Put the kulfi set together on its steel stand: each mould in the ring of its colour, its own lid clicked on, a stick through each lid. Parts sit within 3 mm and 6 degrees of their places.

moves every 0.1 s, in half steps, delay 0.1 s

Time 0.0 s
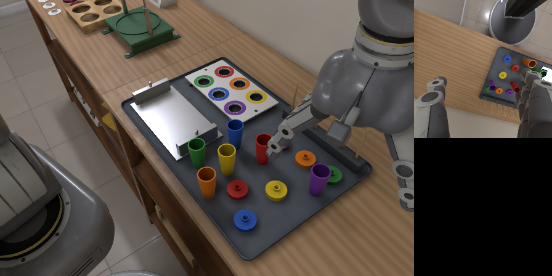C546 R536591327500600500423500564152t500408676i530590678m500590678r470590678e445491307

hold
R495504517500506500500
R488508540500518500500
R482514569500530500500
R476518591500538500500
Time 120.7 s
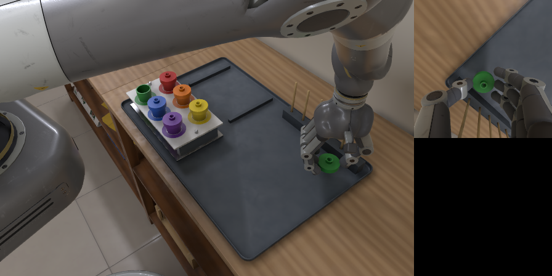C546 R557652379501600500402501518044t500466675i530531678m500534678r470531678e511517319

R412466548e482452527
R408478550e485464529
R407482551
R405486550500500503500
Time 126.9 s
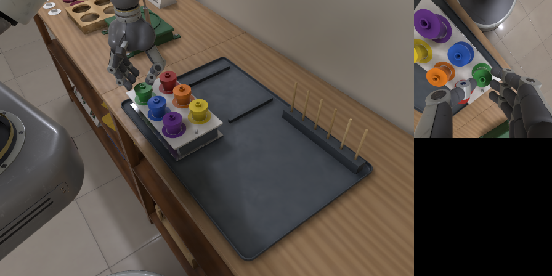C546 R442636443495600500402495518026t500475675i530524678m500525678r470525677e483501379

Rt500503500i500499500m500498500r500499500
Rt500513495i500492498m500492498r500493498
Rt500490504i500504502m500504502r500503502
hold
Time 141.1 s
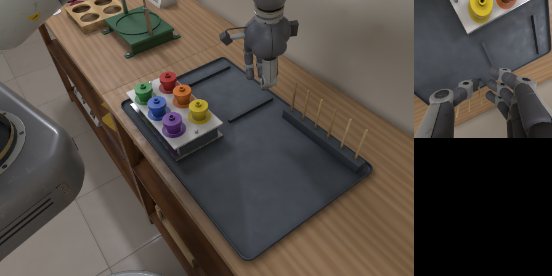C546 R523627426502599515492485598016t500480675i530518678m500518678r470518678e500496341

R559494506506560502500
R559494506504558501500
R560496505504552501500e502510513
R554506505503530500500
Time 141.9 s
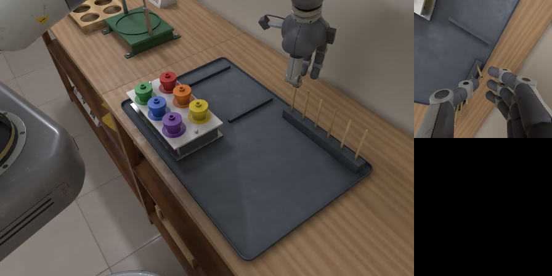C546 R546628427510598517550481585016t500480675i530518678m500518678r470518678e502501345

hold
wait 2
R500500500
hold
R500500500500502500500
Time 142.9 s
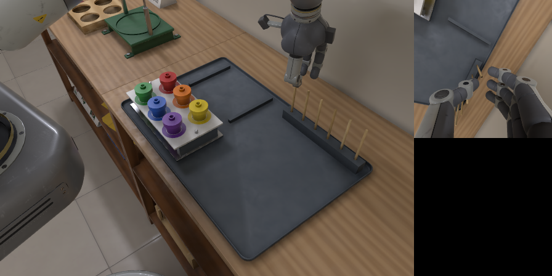C546 R545627427510598517550480584016t500480675i530518678m500518678r470518678e501501346

R489536506
R492538506
R496528502
R498514499
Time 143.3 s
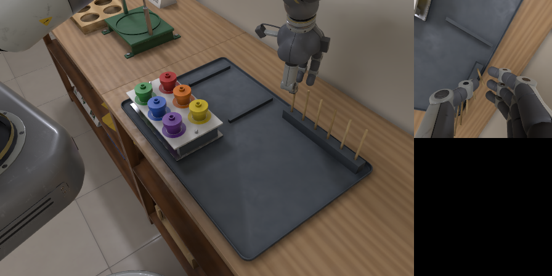C546 R544634428510598517550481584016t500480675i530518678m500518678r470518678e502504348

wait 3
R500500500
hold
hold
Rt500504500i500494500m500495500r500496500
hold
Ri500494500m500495500
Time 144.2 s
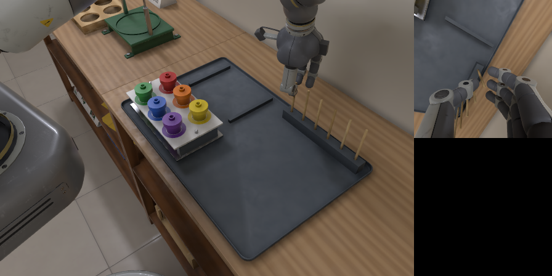C546 R544635428510598517550480584015t500480676i530518678m500518678r470517678e502505349

Rt500504500i500494499m500495500r500496500
Rt500504500i500494499m500495500r500496500
Rt500504500i500495500m500495500r500496500
Rt500499500m500499500r500496500
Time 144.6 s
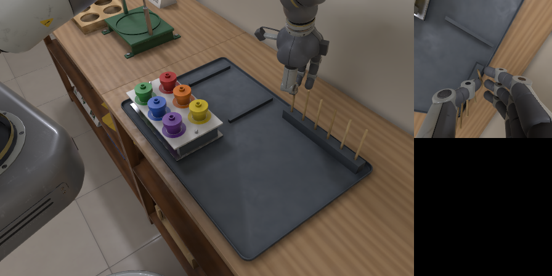C546 R544635428510598517550480584004t500484676i530510678m500512678r470513678e502505349

Rr500496500
Rt500502500m500498499r500501500
Rt500504499i500499499m500497499r500501500
R500484500
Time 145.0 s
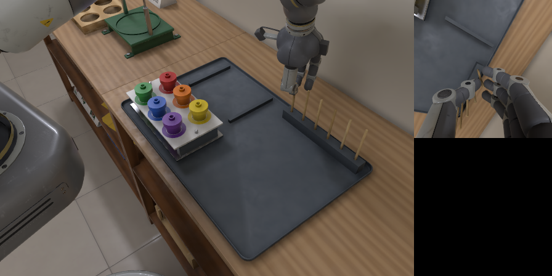C546 R544635428510598517550480584004t500484676i530507678m500511679r470509678e502505349

R500452500
R479436503m500496499
R440444508e473446492
R412458513
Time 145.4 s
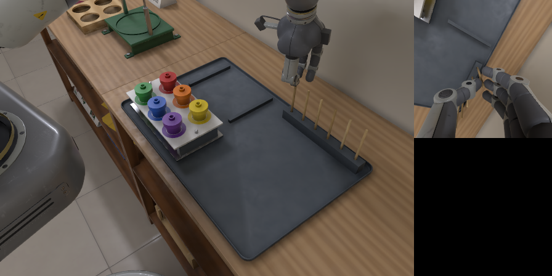C546 R542627428510598517550480584003t500486676i530506677m500511679r470510678e500498347

R403468513
R400474514
R399478512
R399478512
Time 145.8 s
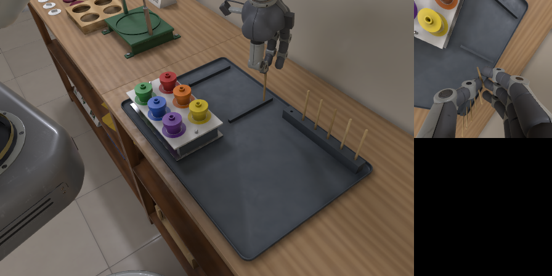C546 R522619431511598517550480584003t500485676i530506677m500511679r470510678e491486349

R400478514e460462515
R400478514
R400480511
R400478511
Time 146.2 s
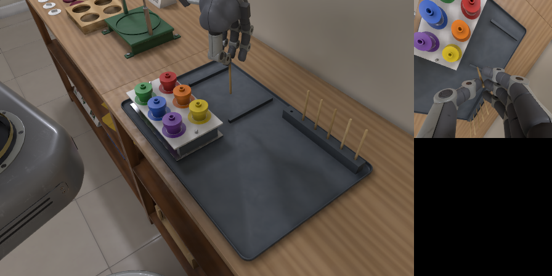C546 R499614434511598517550480584002t500485676i530506677m500511679r470510678e480477353

R399478512
R400478514
R400478514e457478513
R399478512
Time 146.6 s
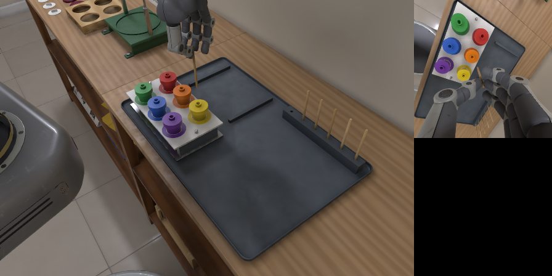C546 R477609437511598517550480584002t500485676i530506677m500511679r470510678e468469358

R399480512
R399482512
R399490512
R419504511
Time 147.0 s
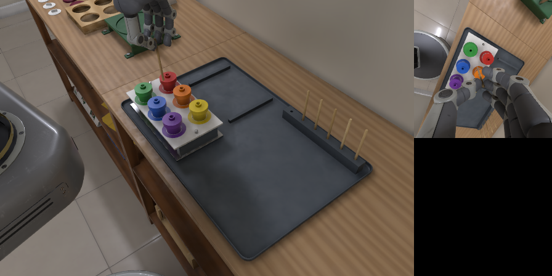C546 R457605440511598517550480584002t500485676i530506677m500511679r470510678e458465362

R449524506
R476526503
R493514502
hold
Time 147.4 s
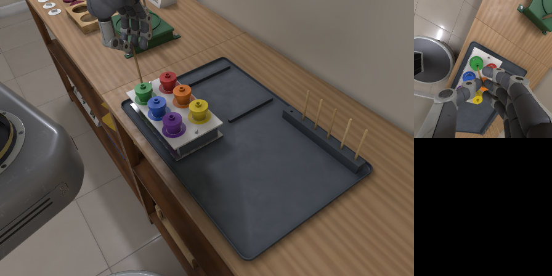C546 R441608442511598516550480584002t500485676i530506677m500511679r470510678e452466368

hold
hold
hold
hold
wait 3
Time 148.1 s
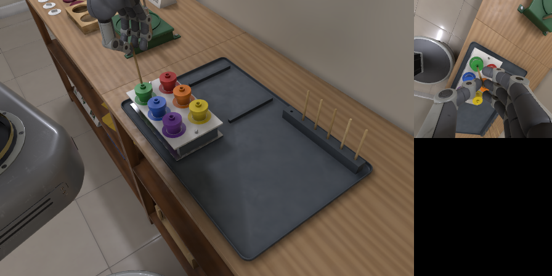C546 R441608442510598517550480584002t500485676i530506677m500511679r470510678e453466368

R502508504499500502500
R505516507495500503500
R503522505
R500528503e511518518
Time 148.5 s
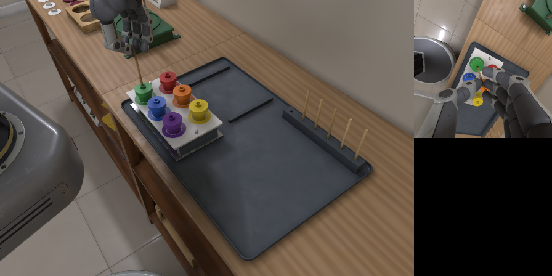C546 R442611443509599514550483585002t500485676i530506677m500511679r470510678e454468370

R498540499
R500554500
R502568501
R500572500
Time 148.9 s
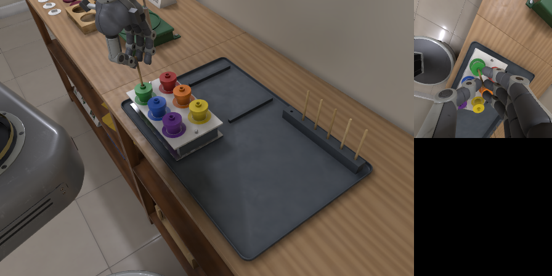C546 R442621443509599514550483585002t500485676i530506677m500511679r470510678e456473376

R500558497
R500536497
R500516500
hold
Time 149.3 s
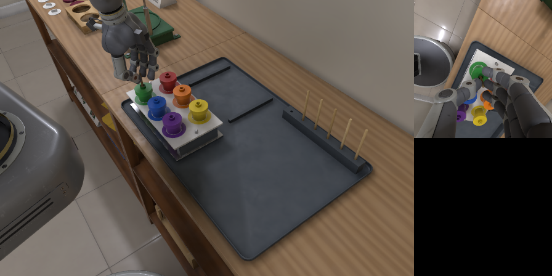C546 R442632443509599514550483585002t500486676i530506677m500511679r470510678e455480384

hold
Rm500497499
Rt500501500m500499500
Rt500499500i500501500m500501500r500501500
Rt500498500i500503500m500502500r500503500
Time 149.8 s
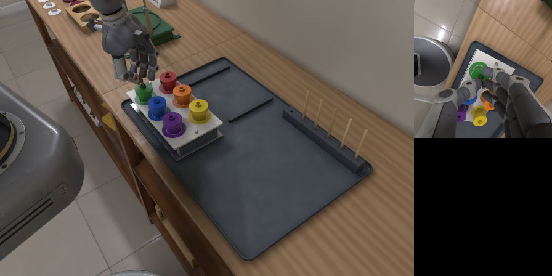C546 R442633443509599514550483585003t500486676i530506677m500512679r470510678e454480385

Rt500496500i500504500m500504500r500504500
Rt500495500i500505500m500505500r500505500
Ri500508500m500505499r500505500
Rt500498500i500507501
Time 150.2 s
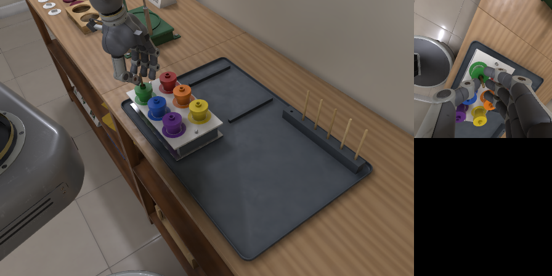C546 R442633443509599514550483585011t500482676i530510677m500516679r470514678e454480385

Ri500506501
hold
hold
hold
R500474500t500499500i500502500r500502500
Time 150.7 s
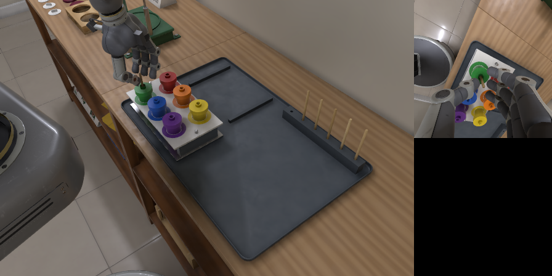C546 R442633443509599514550483585014t500481676i530517678m500518678r470517678e454480385

R507452498
R545456489i500501500e531476455
R582472482t500499500e551486451
R604486479e556494451
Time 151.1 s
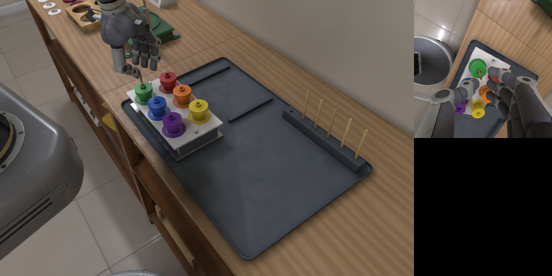C546 R445625442509598515550483585015t500480676i530518678m500518678r470519678e457476378

R608496477e555502455
R606500476501500498500e554506457
R606500476e551508457
R606500476
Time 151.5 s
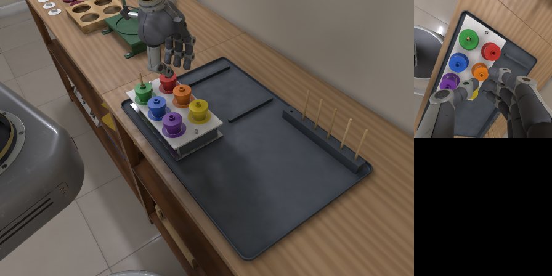C546 R469623437509598515550482585015t500479676i530518678m500518678r470519678e469476368

R606502479
R605502478
R605500478501500498500
R605500478
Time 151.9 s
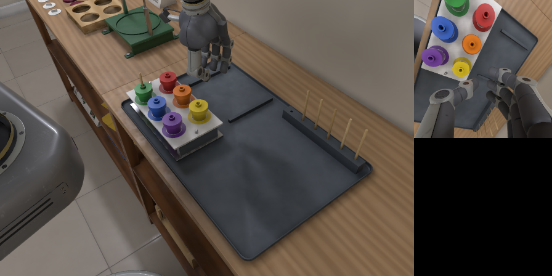C546 R492624432509598515550482585015t500479676i530518678m500518678r470519678e480479358

R606500476e549528453
R608502477501500498500
R608502477
R605500478
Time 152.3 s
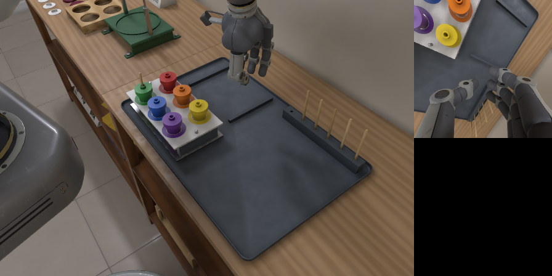C546 R516624426510598516550481585015t500479676i530518678m500518678r470519678e491486348

R604500479501500498500
R605504478
R599508478
R575514484
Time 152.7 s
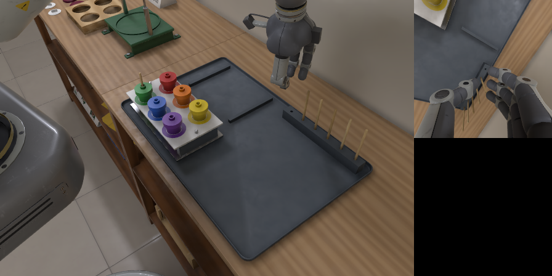C546 R540624421510598516550481585015t500479676i530518678m500518678r470519678e499494341

R548520491e521534489
R522514496501500498500e512520492
hold
hold
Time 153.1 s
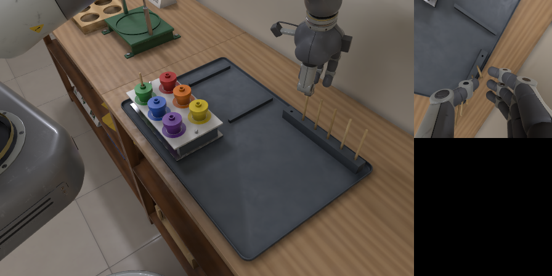C546 R551628419510598517550481585016t500479676i530518678m500518678r470519678e504501339

hold
hold
hold
hold
hold
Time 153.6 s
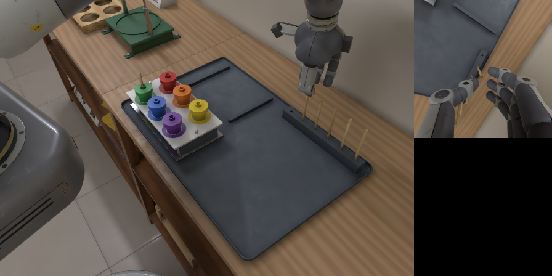C546 R552627418510598517550480585016t500479676i530518678m500518678r470519678e503501339

hold
R495518503
R489536506
R492538506
R496528502
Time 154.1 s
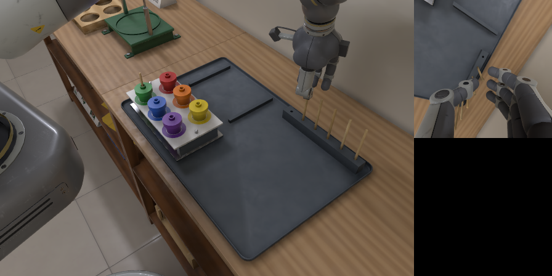C546 R550631419510598517550480585016t500479676i530518678m500518678r470519678e504503340

R498514499
hold
R500500500
hold
hold
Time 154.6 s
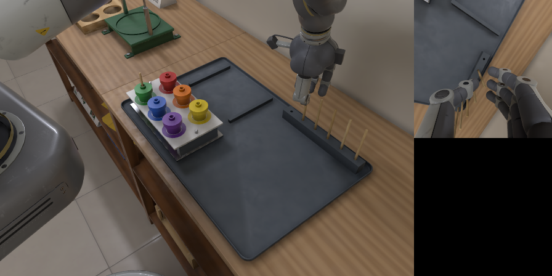C546 R550635419510598517550480585016t500479676i530518678m500518678r470519678e505505341

Rt500505500i500495500m500495500r500496500
hold
Rt500505500i500495500m500495500r500496500
Rt500505500i500495500m500495500r500495500
Rt500505500i500495500m500495500
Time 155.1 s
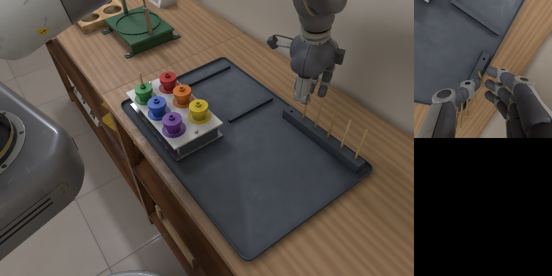C546 R550635419510598517550480585007t500483676i530514678m500514678r470515678e505505341

Rt500505500i500495500m500495500r500495500
Rt500499500i500495500m500500499r500495500
Rt500499500m500500499r500495500
Rt500503499i500499500m500496499r500501500
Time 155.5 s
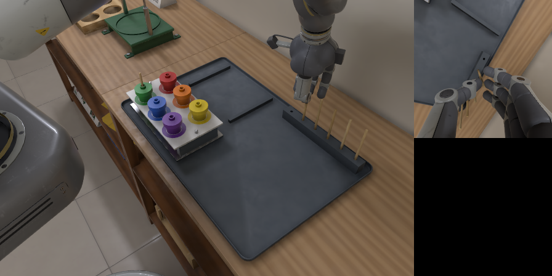C546 R550635419510598517550480585003t500486676i530509678m500512679r470510678e505505341

Rt500506498i500500499r500501499
R500482500
R500452500
R479438508t500503499m500495498
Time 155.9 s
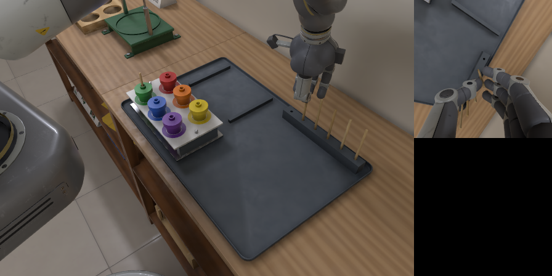C546 R550634419510598517550480585002t500487676i530507677m500512679r470510677e504504341

R442444521e472450502
R413458533e466448515
R402470536e462450525
R399476536e461456529
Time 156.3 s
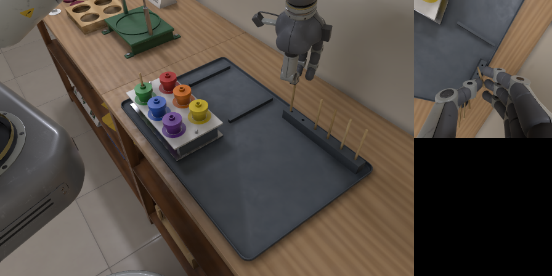C546 R539622424511598517550480584002t500487676i530507677m500512679r470510677e498493342

R400478535e459460531
R399478536e458464532
R399480536e458468532
R399480536e458470532
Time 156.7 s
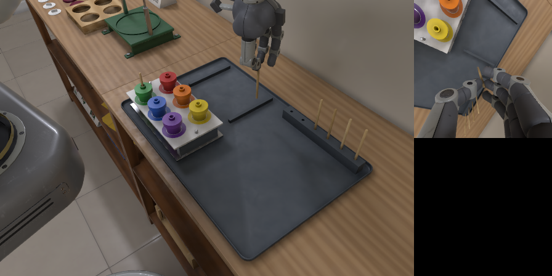C546 R517617432511598517550480584002t500487676i530507677m500512679r470510677e489483349

R400478535e458472532
R400478535
R399480536
R400478538
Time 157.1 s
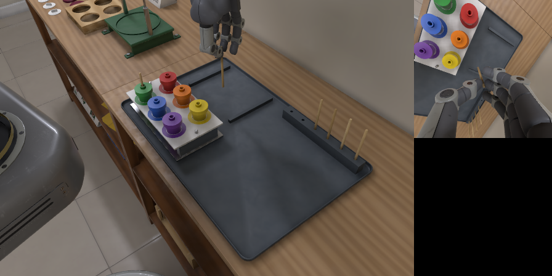C546 R494612440511598517550480584002t500487676i530507677m500512679r470510677e479477356

R402478536
R400480535e461490529
R397484535e462494531
R414494531
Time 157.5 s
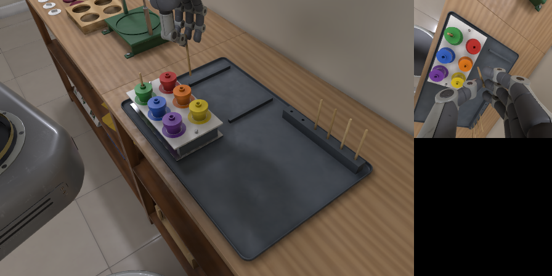C546 R472607448511598517550480584002t500487676i530507677m500512679r470510677e469473364

R442508521
R470514510
hold
R500502500
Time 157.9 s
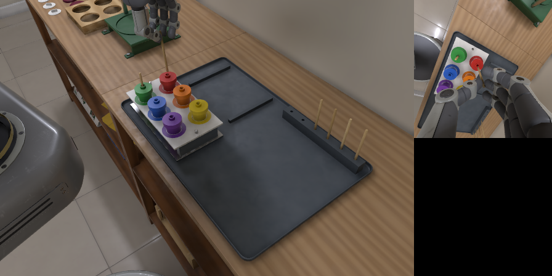C546 R458608453511598517550480585002t500487676i530507677m500512679r470510677e463473370

hold
hold
hold
hold
hold
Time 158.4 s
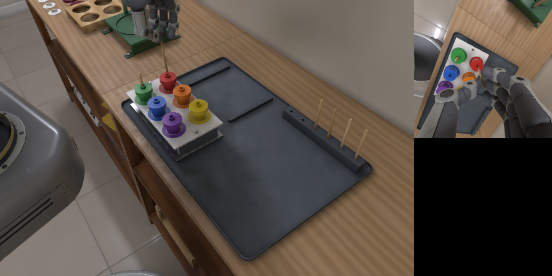C546 R458609453510598517550480585002t500487676i530507677m500512679r470510677e463473370

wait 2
R500508503496500502500
R502516507495500503500
R502522507496500502500
R502528501
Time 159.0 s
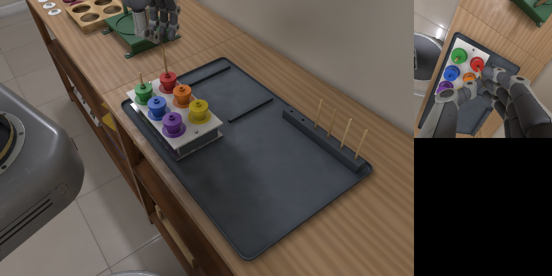C546 R458610454509598515550483585002t500487676i530507677m500512679r470510677e464476372

R498540499
R500556500
R502568501
R500572500e507540535
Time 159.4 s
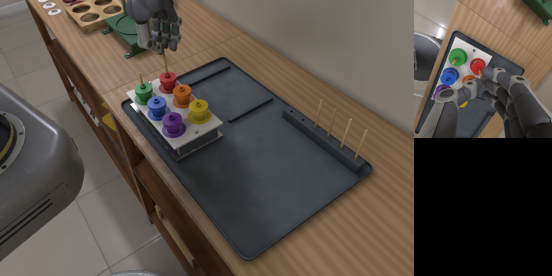C546 R458619454509599514550484585002t500487676i530508677m500512679r470510677e465481377

R498556499e506532527
R500536497
R500516500
R500504500
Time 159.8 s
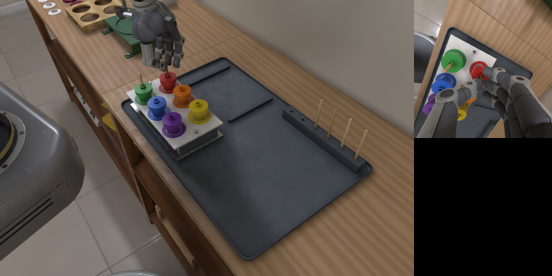C546 R458632454509599514550484585002t500487676i530508677m500512679r470510677e466488383

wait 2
Rt500501499m500497499
Rt500501500m500499500
Rt500498500i500502500m500502500r500502500
Rt500497500i500503500m500503500r500503500
Rt500496500i500505500m500504500r500505500
Rt500494500i500508500m500505499r500506500
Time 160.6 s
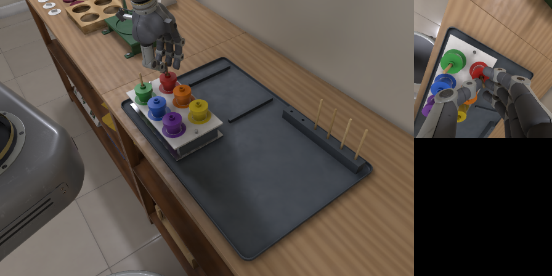C546 R458632454509599514550483585005t500486676i530509677m500514679r470511677e466488384

Rr500504501
Rt500497500i500505501m500502499r500503501
hold
Rm500499500
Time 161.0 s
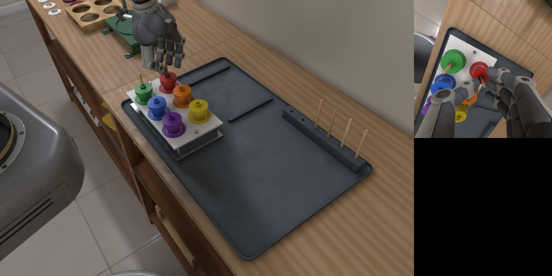C546 R458632454509599514550483585015t500480676i530517678m500518678r470517678e466488384

Ri500501500
Rr500501500
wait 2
R500476500t500499500i500501500m500501500r500501500
R505452497
R538454480
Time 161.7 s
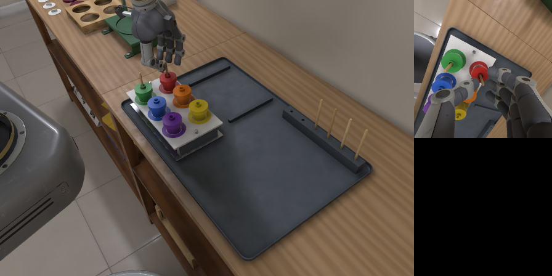C546 R458629455509599514550483585014t500480676i530518678m500518678r470518678e466487383

R574472467
R594488460
R598496458502500501500e549498447
R596500457e551502449
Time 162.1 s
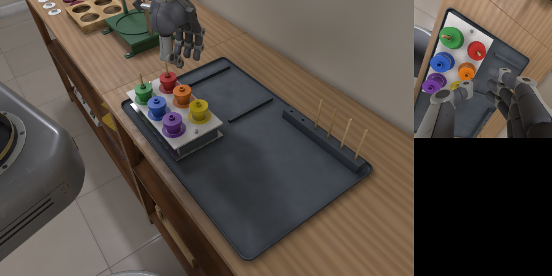C546 R475623447509599514550483585016t500479676i530518678m500518678r470518678e472482373

R596500457e545504452
R596502457501500498500e542508452
R596502457e541510451
R598500458e538512451
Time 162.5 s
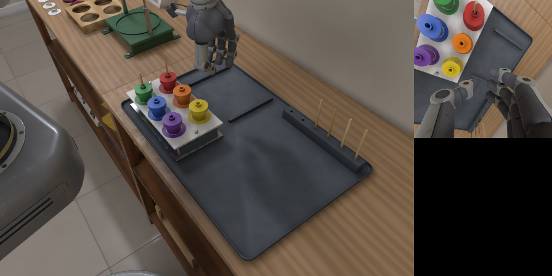C546 R496624437509598515550482585016t500479676i530518678m500518678r470518678e482483361

R597500460e537514452
R595502458e537518452
R596500457501500498500e535518451
R596500457e534522452
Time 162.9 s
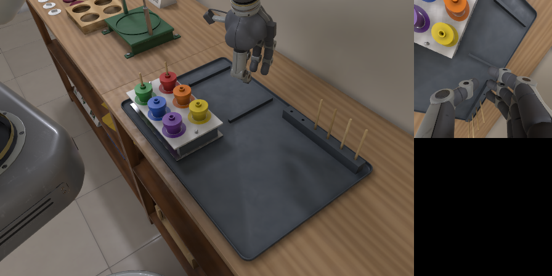C546 R517624428509598516549482585016t500479676i530518678m500518678r470518678e491486350

R596500457e532524454
R595502458e533528457
R595502458501502498500e530530460
R595504458
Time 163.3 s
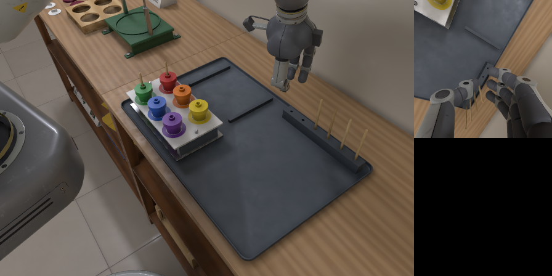C546 R539624418510598516550481585016t500479676i530518678m500518678r470518678e498492339

R591506460501500498500
R569514470
R543520482
R519514493
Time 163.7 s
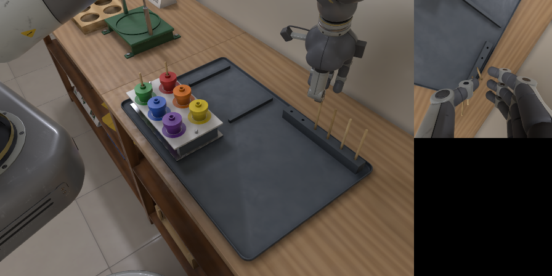C546 R556626410510598517550480585016t500479676i530518678m500518678r470518678e504500333

hold
hold
R498500499
hold
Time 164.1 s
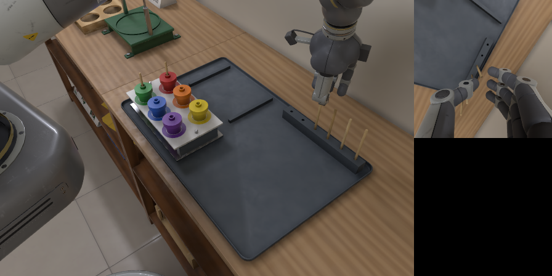C546 R558627410510598517550480584016t500479676i530518678m500518678r470518678e505501332

hold
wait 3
R493518505
R489536506
R493538505
